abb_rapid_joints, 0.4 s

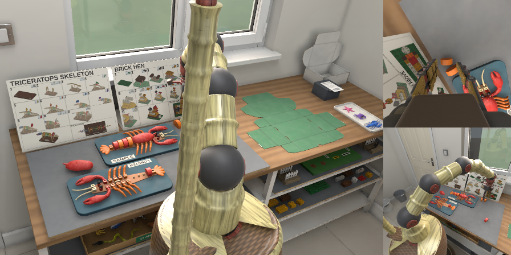R joints 37 49 22 55 0 54 92, 635 -461 75, 0 0 -100, -78 63 0, 54. Torso joints 212. Base. Camera -407 604 1000, 56 -61 -56, -69 -72 9
MoveAbsJ [37.4,48.8,22.2,54.6,0.1,53.9,91.6], vmax, fine, tool0;
g_MoveTo 53.6;
Set_torso [211.7];
Set_base [0.0,0.0,0.0];

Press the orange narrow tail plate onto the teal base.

MoveAbsJ [37.4,49.9,22.3,53.9,0.1,53.3,92.0], vmax, fine, tool0;
Set_base [0.2,0.1,0.0];
